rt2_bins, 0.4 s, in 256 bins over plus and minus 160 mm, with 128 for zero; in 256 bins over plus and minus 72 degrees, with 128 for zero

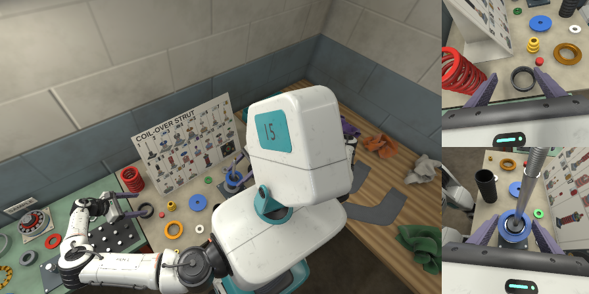R 373 -101 896, 3 68 -73, 100 -3 0, 84. L 488 345 847, 5 -69 -72, -100 -8 0, 92. Base. Camera -60 246 1856, 52 -31 -80, -50 -87 2

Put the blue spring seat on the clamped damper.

0 129 131 127 128 128 128 108 128 128 128 128 128 128 72 128 128 128
